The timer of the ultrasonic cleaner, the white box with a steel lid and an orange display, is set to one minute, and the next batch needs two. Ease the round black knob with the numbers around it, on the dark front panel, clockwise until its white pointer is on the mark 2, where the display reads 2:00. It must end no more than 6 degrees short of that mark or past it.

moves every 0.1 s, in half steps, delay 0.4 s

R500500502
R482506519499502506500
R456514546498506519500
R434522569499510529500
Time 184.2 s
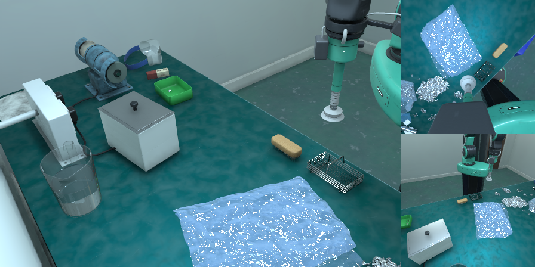C536 R555613412500600501519499598040e609507457

R426526578498512533500
R423530580498512535500
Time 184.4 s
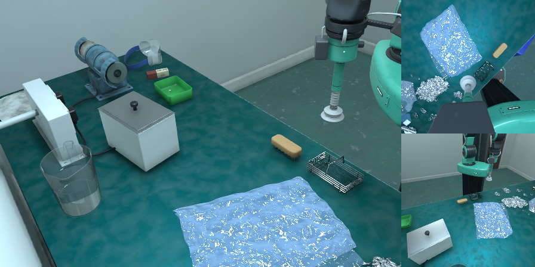C536 R555613412500600501519499598040e609507457

R421532581497512538500
R419532583495510538500
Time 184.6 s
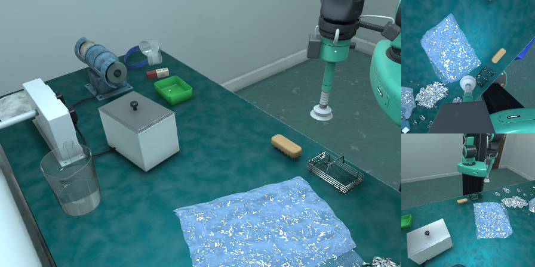C536 R549615418492600500521502598040e610507459

R421532583491510539500
R423532582486508536500
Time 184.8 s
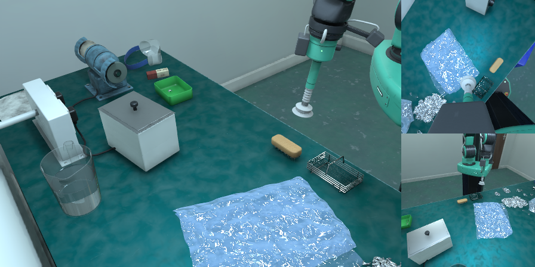C536 R541618426480598500525505597040e611507461

R426532578481504533500
R427532579476502530500
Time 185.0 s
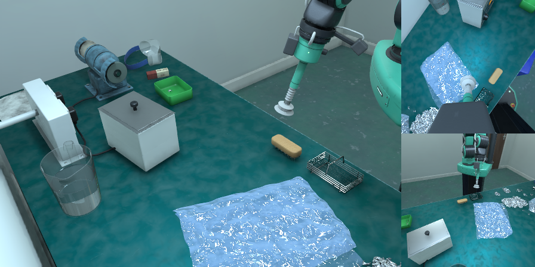C536 R533622435468595500528510595040e611507462

R429528579472500527500
R429528581469498526500
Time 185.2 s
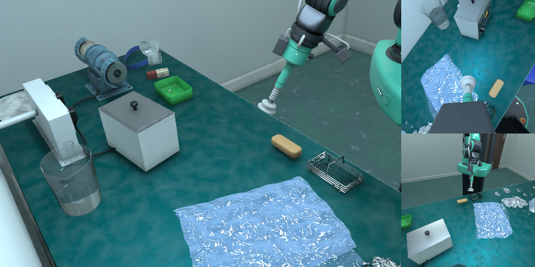C536 R525625443456590497529517594040e609508463

R431530579467496524500
R434534578464494521500
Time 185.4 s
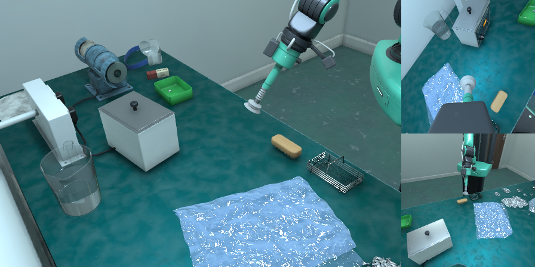C536 R517629450446584491528527592040e605510464

R439534572464492521500
R443534569464492521500
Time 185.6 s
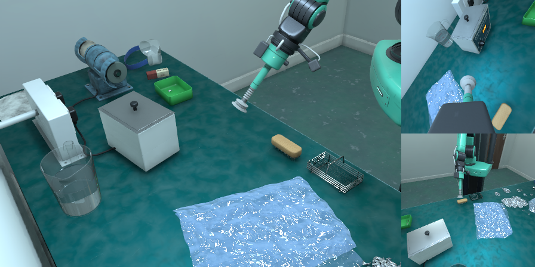C536 R510633458439578482525539589040e597512467

R448534566464494521500
R451532563465494519500
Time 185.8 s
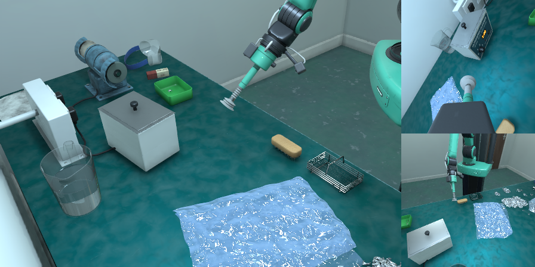C536 R503636466434570472519552583040e586517474

R455532560465492519500
R458532555465490517500
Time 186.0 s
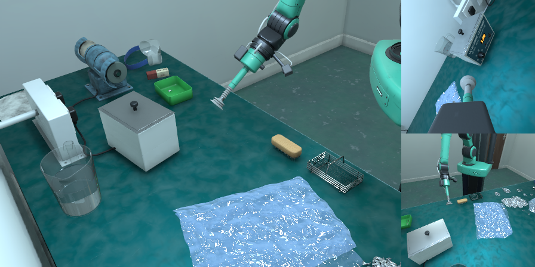C536 R497640474431561461513563576040e577524484

R465530550468490514500
R473524540474492512500
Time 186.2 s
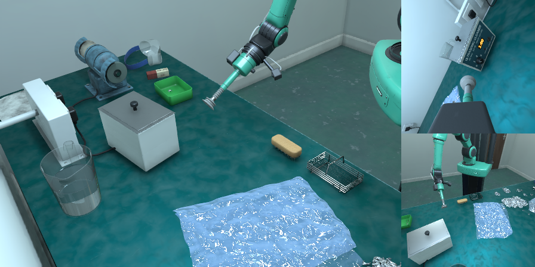C536 R491644480428550452506573568040e570534494

R482516527482494509500
R489510515489496505500
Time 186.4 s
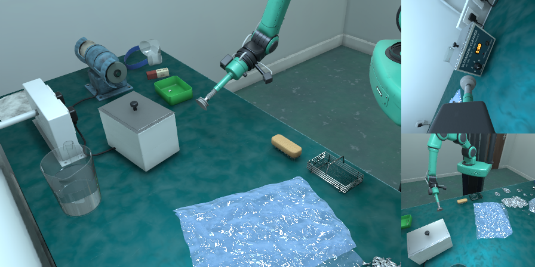C536 R486647486427539444499581558040e565546503

R496502507495498503500
hold
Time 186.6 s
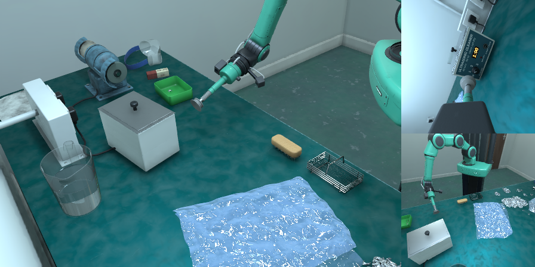C536 R482650491428530437494587549040e562558510

hold
hold
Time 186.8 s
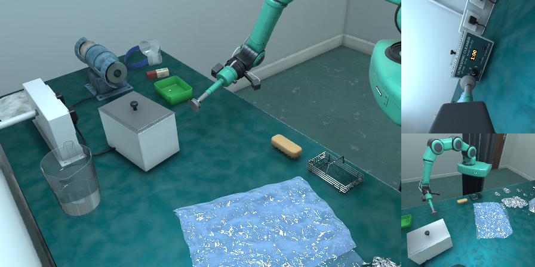C536 R481652494429524434490590543040e561566513

hold
hold
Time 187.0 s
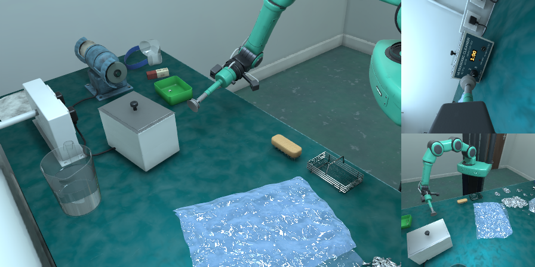C536 R480653494430522433489590541040e561569514

R502498500
hold
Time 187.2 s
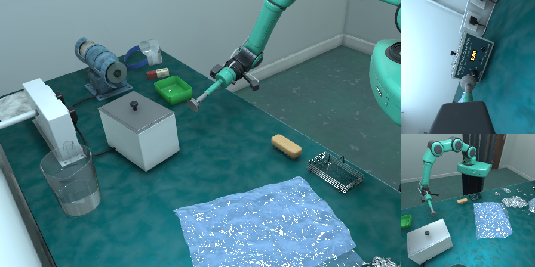C536 R480653494429522433489590541040e561570514

hold
R485516487
R467536473
R457544465
R457540465500500500500
R459534465
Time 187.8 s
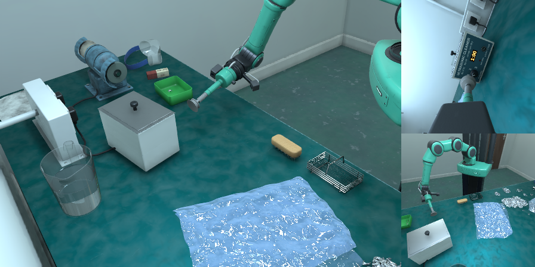C536 R480653494429522433489590542040e561569514

R458528463500500500500
R463518466
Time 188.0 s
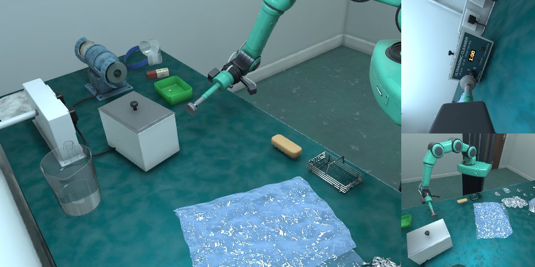C536 R477656492429522433489590541040e559573512

R470512470
R478506477
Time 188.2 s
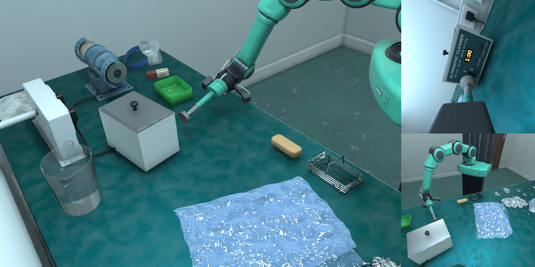C536 R472661488430522433489590541040e556579510

R483504481
R489502488500500498500
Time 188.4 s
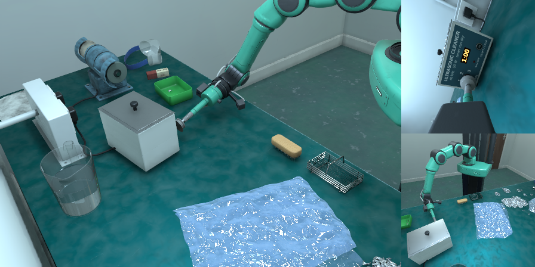C536 R467664484430522432489590541040e554583507

R494498493497502495500
R497496497487504487500
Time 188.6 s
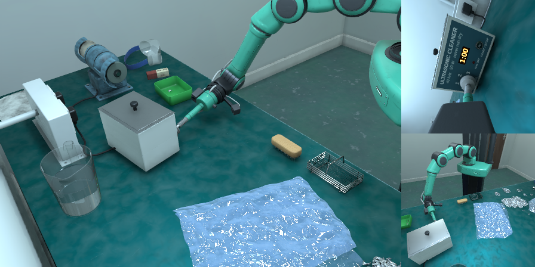C536 R464665481430522432489590541040e552585504

R497496497476508479500
R500496498468510471500
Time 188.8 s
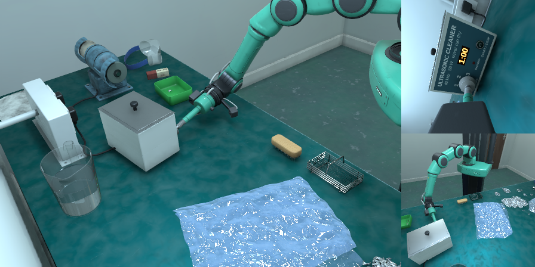C536 R462666479430522432489590541040e551586503

R500496498465512465500
R500496498462512462500
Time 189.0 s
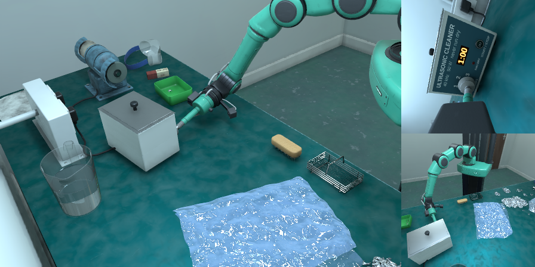C536 R461666479430523433491591540040e551587503

R498496499460512462500
R498496500460512460500
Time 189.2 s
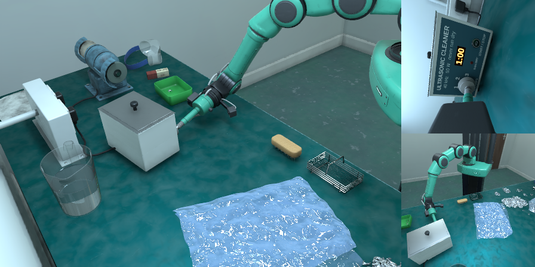C536 R461666479430522433498594533040e551587503

R498496500460512460500
R498496500460512462500
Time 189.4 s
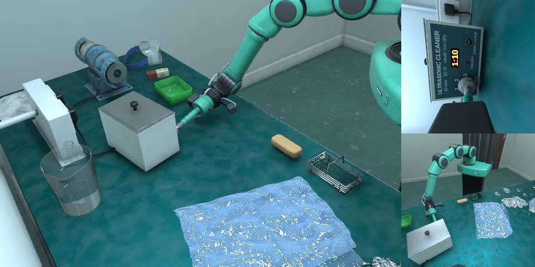C536 R461666478429522433511597520040e551587503

R500496498460512464500
R500496500468510469500
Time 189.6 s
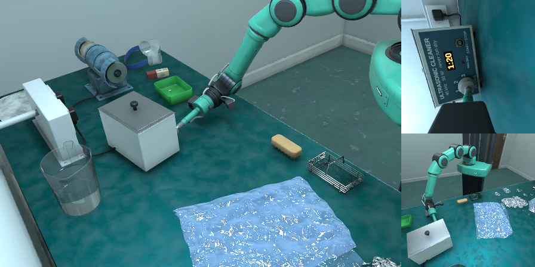C536 R461667478429522433525597506040e551587502

R498496500476506477500
R498496500487502489500
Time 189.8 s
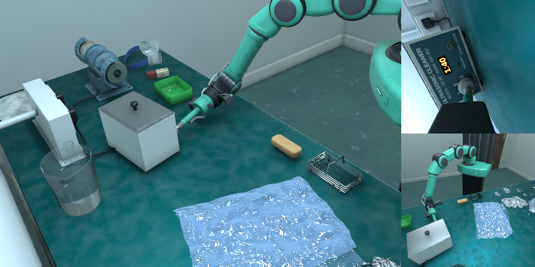C536 R461667478430523433538592491040e551586503

hold
R498496500500500498500
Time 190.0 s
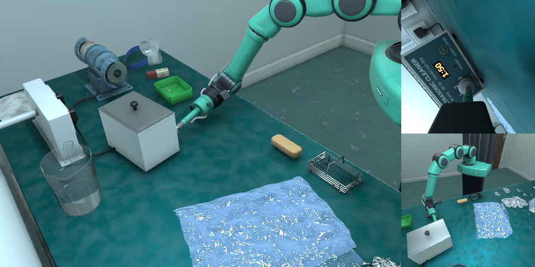C536 R461667478429522433549584477040e551587503

hold
hold
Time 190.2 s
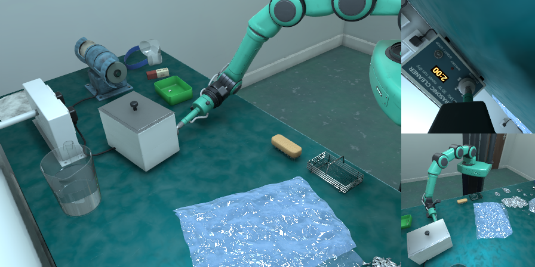C536 R461667478430522433555577468040e551587503

R511492510
R524488523
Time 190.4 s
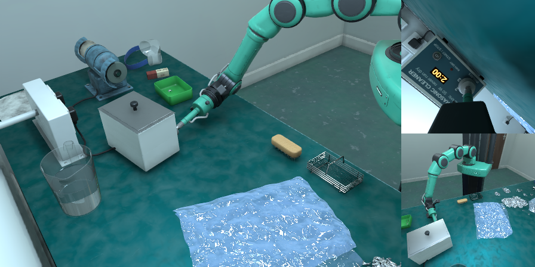C536 R461667478430522432556575466040e551587503

R543482541
R559478556
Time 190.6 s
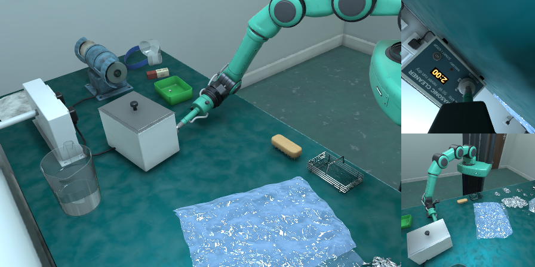C536 R461667478430522432557575466040e551587503

R572474569
R577474572
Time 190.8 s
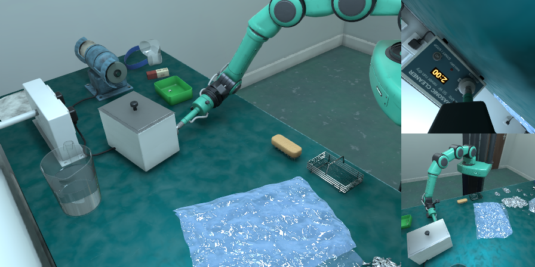C536 R462666479430523432557575466040e551586503

R566478562
R551482547
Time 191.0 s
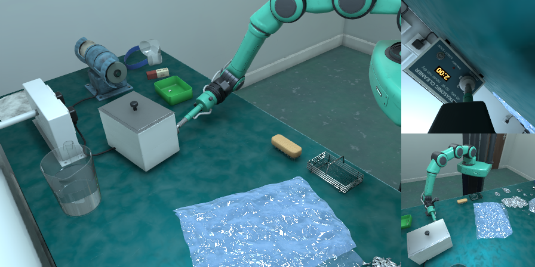C536 R465665483430523433557575466040e552584506

R526490524
R512496507
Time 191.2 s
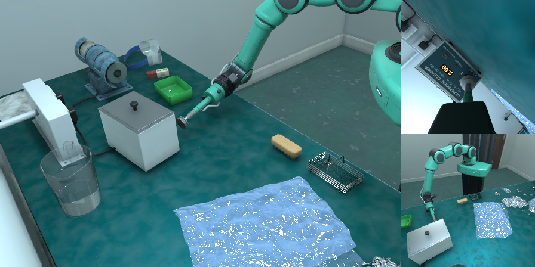C536 R473662490430523433557575466040e556580511

R502498500
hold
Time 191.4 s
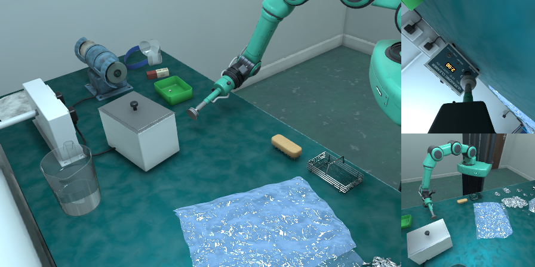C536 R480660497429523433557575466040e560577516

hold
hold
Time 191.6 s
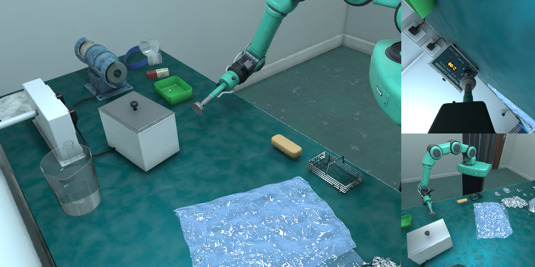C536 R483659500430523433557575466040e562576518

hold
hold
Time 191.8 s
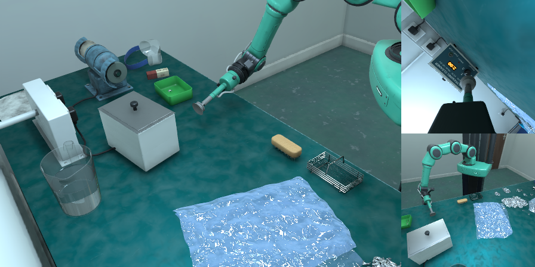C536 R484659500430523432557575466040e562576518

hold
hold
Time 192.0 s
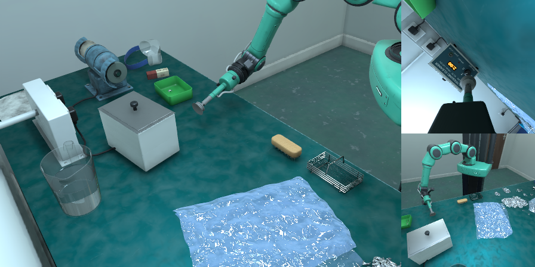C536 R483659500430523432557575466040e562576518

hold
hold
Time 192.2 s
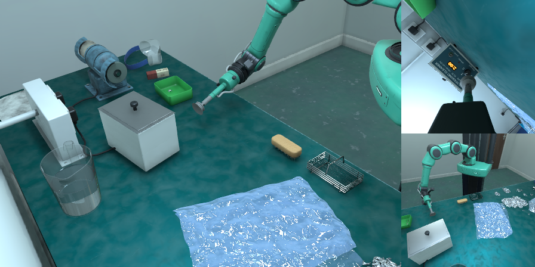C536 R483659500430523432557575466040e562576518

hold
hold
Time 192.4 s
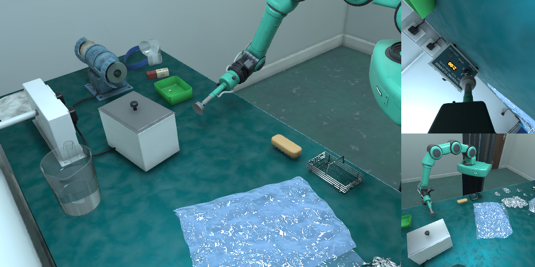C536 R483659500430523432557575466040e562576518

hold
hold
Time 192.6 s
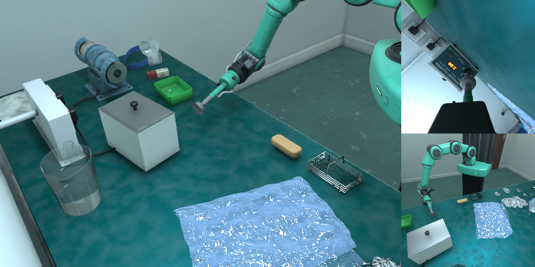C536 R483659500430523432557575466040e562576518

done
